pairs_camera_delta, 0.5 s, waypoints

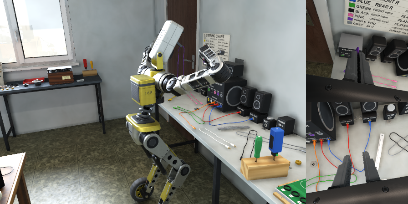R 424 -162 1519, 54 68 50, 43 28 -86, 23. L 256 -520 2212, 76 52 39, 26 31 -92, 2. Base. Camera 698, -4 -94 -33

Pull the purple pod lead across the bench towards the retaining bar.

L: position x=+0 y=+0 z=+0 grip=-2 | base forward=+0 left=+0 turn_left=+0.0
